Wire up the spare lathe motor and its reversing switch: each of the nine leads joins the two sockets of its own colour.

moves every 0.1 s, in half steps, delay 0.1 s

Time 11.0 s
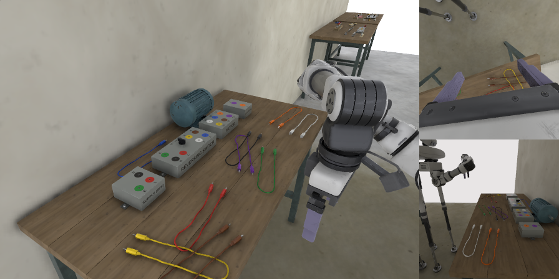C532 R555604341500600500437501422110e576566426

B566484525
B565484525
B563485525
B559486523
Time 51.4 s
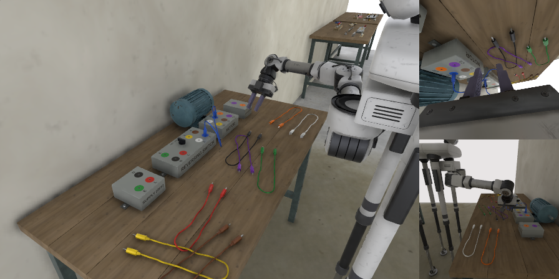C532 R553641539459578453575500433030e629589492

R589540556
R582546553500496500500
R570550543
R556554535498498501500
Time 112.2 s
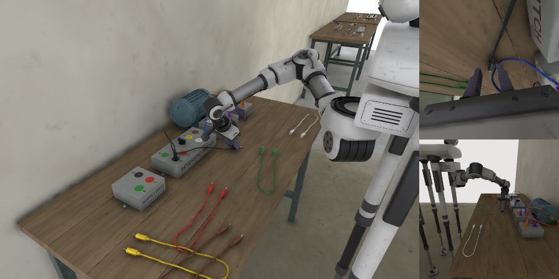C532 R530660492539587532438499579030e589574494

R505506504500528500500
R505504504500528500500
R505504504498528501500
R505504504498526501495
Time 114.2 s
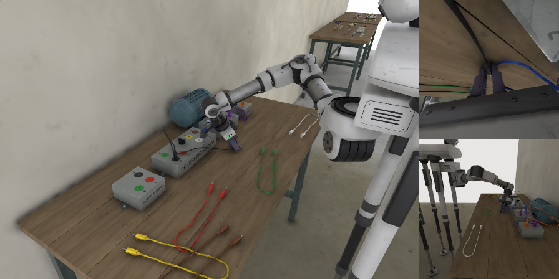C532 R532664494546587518464500593013e588578495

R498444428490506524500
R495458404489508529500
R492470392490508531500
R484476385489508534500e533522507
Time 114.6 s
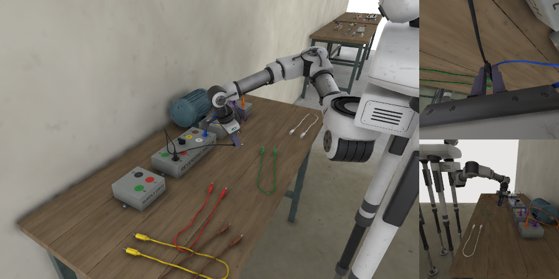C532 R531653481534594512467500595013e596572493

R479478384489508534500e525548516
R474478375484508532500
R471478358478508531500
R501494493500500500500 B500500500
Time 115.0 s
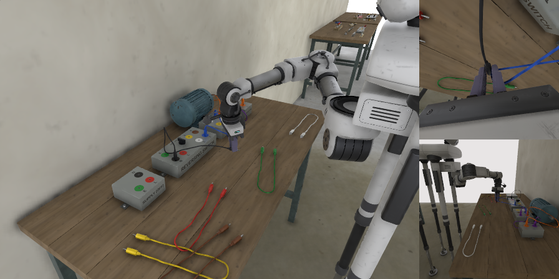C532 R525647465510599511472492596014e602575495

R500496484498500501500
hold
hold
hold
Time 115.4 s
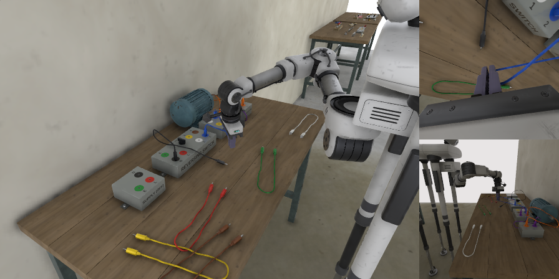C532 R525646468508598518472485595003e602573494

R508502468
R507502471
R505504472
R506504474
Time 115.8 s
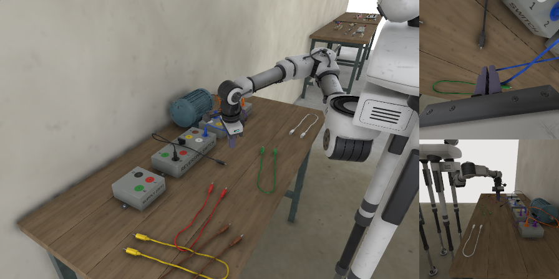C532 R525646468508598517473486595003e602573494

R506504474
R506502474
R505502476
hold
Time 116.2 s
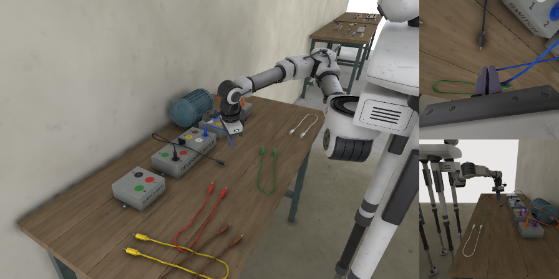C532 R524646469508598516473486595003e602574494

R504504479
hold
R503504489
R499504510
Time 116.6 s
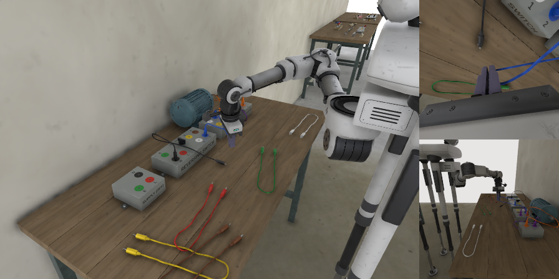C532 R524646469508598516473487595003e602574494

R492506532
R489508550
R489506554
R490504544
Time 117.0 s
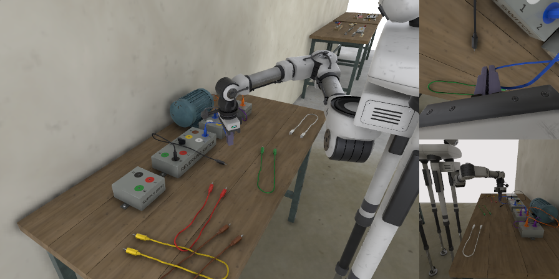C532 R523647475509599512472491596003e603576495

R494502526500500500525
hold
hold
hold
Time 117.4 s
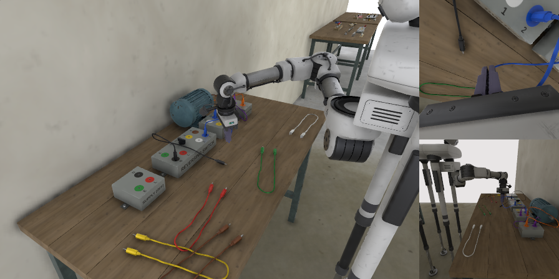C532 R522647482509599511473492596003e604577495

hold
R501500502
R504496495
R510488481
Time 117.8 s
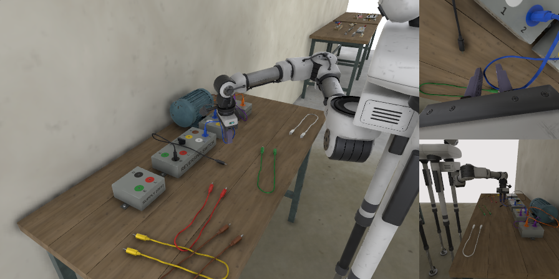C532 R522647482509599512473491596028e604577495

R517480465
R523478455
R522480458
R516486471
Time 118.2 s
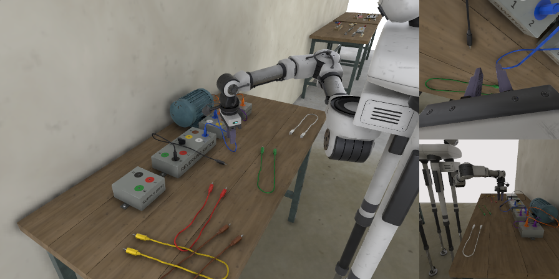C532 R525644476509599512473491596028e606575494

R507492484
R503498494
hold
hold
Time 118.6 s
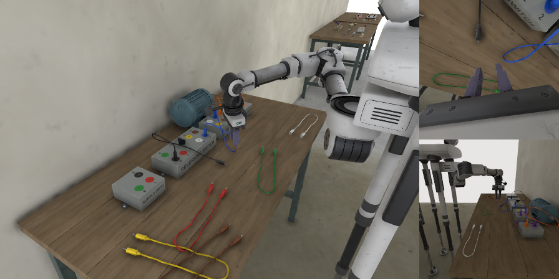C532 R527642471509599512473491596028e607573494

R489504497500506496503
R477510492499512489500
R464518488499518482500
R458524487498524480500e407510502
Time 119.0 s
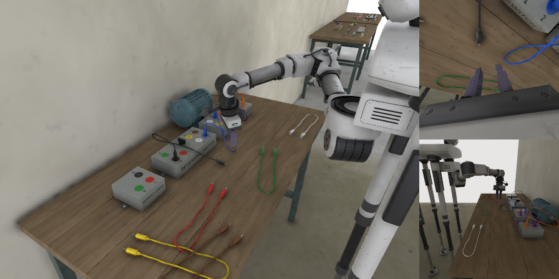C532 R524643470515598510478493597029e602573494

R457532485497528479500e404524501
R460538486495528478500e412530499
R466542489495524478500
R475542491494522481500
